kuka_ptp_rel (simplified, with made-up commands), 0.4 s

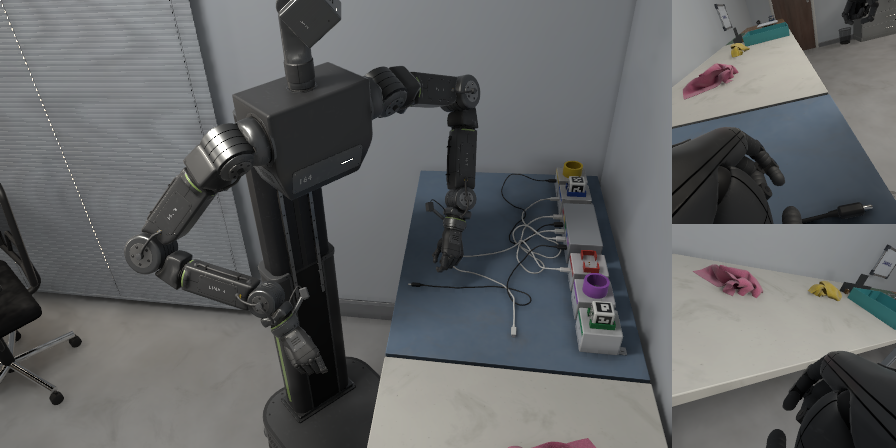R joints -31 42 -20 124 0 -41 64, 315 -196 106, 6 34 -94, 98 -17 0, 10, tips 14 23 91, 14 56 92, 5 37 62, -8 34 55, -18 33 50. L joints -27 73 -40 106 -26 12 90, 200 269 67, -23 -38 -90, -86 52 0, 11, tips 14 -22 91, 14 -56 92, 5 -36 62, -8 -34 55, -18 -33 50. Torso joints 929. Base. Camera 1139 -626 1152, -69 43 -58, 58 81 -9

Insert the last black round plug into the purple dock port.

L: PTP_REL {A1 14.50, A2 -2.64, A3 -14.84, A4 -2.65, A5 -14.09, A6 4.07, A7 7.19}
L: GRIP(11.8)
